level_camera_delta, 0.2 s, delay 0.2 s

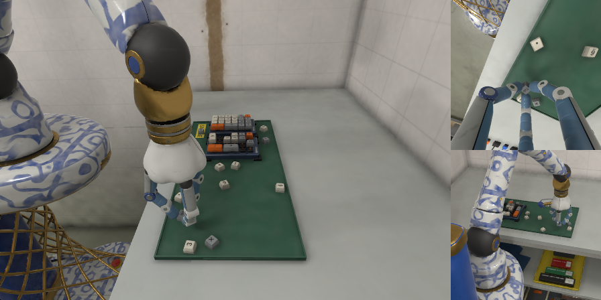R -82 324 317, -1 100 0, 100 1 -1, 15, tips 0 -15 147, 13 8 147, -13 8 147. Base. Camera 372, -2 54 84, 100 3 0

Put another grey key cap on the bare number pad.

R517487533500497500485t500504499i496498498m505497498
